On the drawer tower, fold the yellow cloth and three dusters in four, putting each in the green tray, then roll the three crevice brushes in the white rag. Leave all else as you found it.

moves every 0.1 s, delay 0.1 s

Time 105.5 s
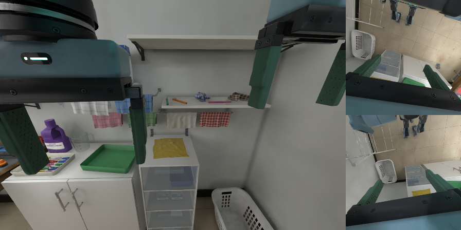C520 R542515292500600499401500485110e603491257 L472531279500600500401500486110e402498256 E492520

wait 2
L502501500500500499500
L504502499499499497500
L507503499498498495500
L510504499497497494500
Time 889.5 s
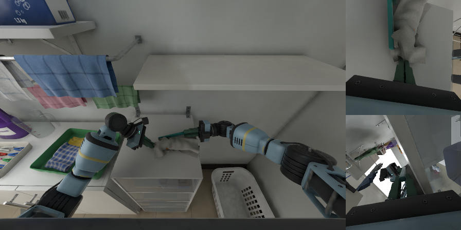C543 R511625343401506489509596475013e595588287 L472630327557582501502500400002e409615263 E500543

hold
hold
hold
hold
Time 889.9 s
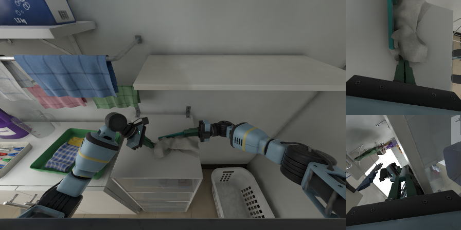C543 R511625343401506489509596475013e595588287 L472630327557582501502500400002e409615263 E500543

hold
hold
hold
hold
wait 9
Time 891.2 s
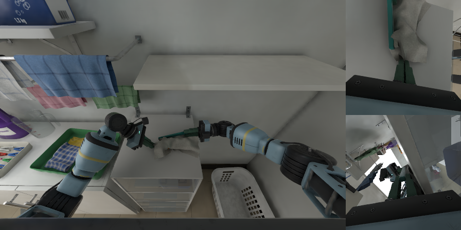C543 R511625343401506489509596475013e595588287 L472630327557582501502500400002e409615263 E500543

hold
hold
hold
hold
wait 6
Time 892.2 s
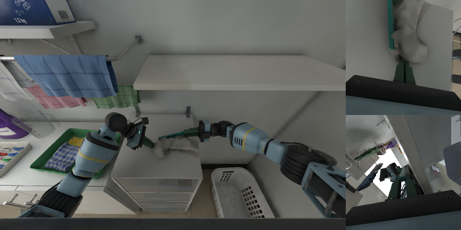C543 R511625343401506489509596475013e595588287 L472630327557582501502500400002e409615263 E500543

hold
hold
hold
hold
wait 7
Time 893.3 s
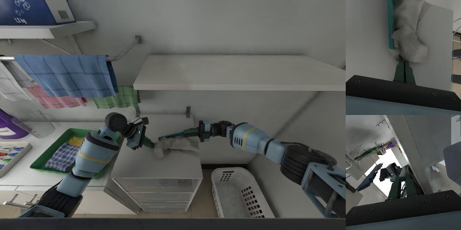C543 R511625343401506489509596475013e595588287 L472630327557582501502500400002e409615263 E500543

R504500503501502500500
R504500503503502500500 L499499499
R504500503506502500500 L499498499
R504500503510501500500 L500497499
R504500503512501500500 L500496499
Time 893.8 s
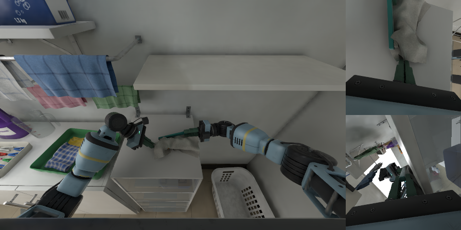C543 R511625343401506489509597479013e595588287 L472630327556583501502500400002e409615263 E500543

R503501502513502500500 L500496499
R503501502514502500500 L500496499
R501500500514500500500 L501496500
R501500501514500500500 L501496500
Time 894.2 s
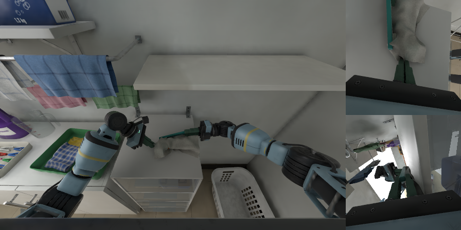C543 R512625344401507491508600497013e596589286 L472628326556583501501500400002e410615264 E500543

R501501501514500500500 L500496500
R501501501514500500500 L500496500
R500500500514500500500 L500496499500501500500
R500500501514500500500 L500496499
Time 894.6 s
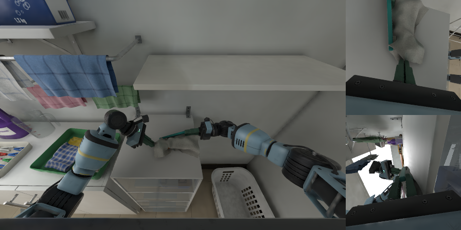C543 R512625344401508491507598518013e597589285 L473626327556583501501500400002e410614265 E500543

R500501501514500500500 L500496499
R500501501514500500500 L500496499
R501501501513501500500 L500496499
R501501502511501500500
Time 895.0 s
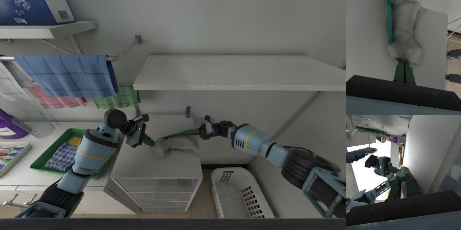C543 R512625344401508492504592538013e597591284 L473625326556583501501500400002e410614265 E500543

R501501501509500499500 L499498499
R500501501506500499500 L499498500
L500499500
R500502501501501498500
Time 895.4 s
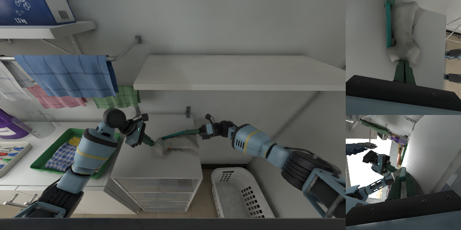C543 R512625344401508493503587550013e597591284 L473624326556583500501500400002e410614266 E500543

hold
hold
hold
hold
hold
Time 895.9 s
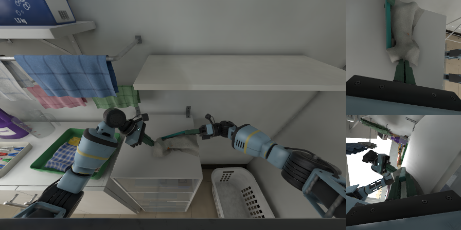C543 R512625344401508493503586550013e597592284 L473624326556583500501500400002e410614266 E500543

hold
hold
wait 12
L499500500
R502502501498501498500 L498500500
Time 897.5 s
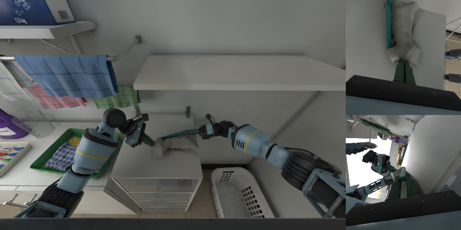C543 R512625344401508493503586551013e597592283 L473624326556583500501500400002e410614266 E500543

R504501501496501498500 L496500500
R505501502495500497500 L495500500
R506500502494500497500e504491504 L495500500
R506500502494501497500 L495500500
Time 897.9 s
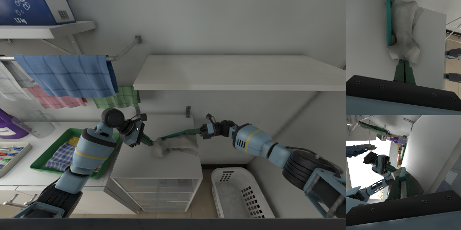C543 R514625345401509493505589545013e598591284 L471624326556583500501500400002e409614265 E500543

R506500502494501497500 L495500501
R505500502495500498500 L495500501
R504500501495500498500 L495500500e492497499
R503500501 L496500500e491496500
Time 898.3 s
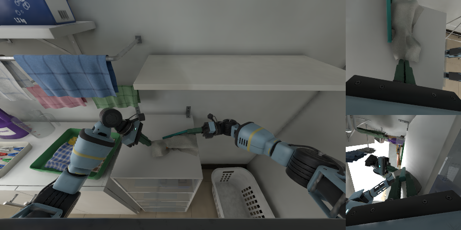C543 R516624346401511493508592538013e599588284 L469624326556583500500500400002e408613265 E500543

R502499501499500499500 Le495497500
hold
R500500500
hold
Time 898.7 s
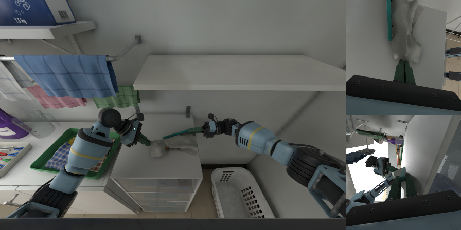C543 R517624346401512493509593536013e599587285 L468624326556583500500500400002e405612265 E500543

hold
hold
R499500499
hold
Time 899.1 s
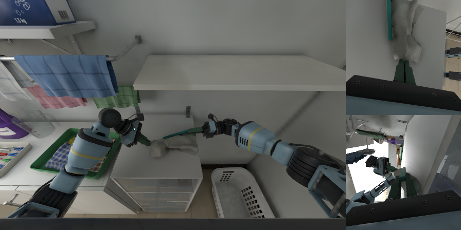C543 R517624346401512493509593536013e599588285 L468624326556583500500500400002e405612265 E500543

hold
hold
hold
hold
hold
hold
R500500500
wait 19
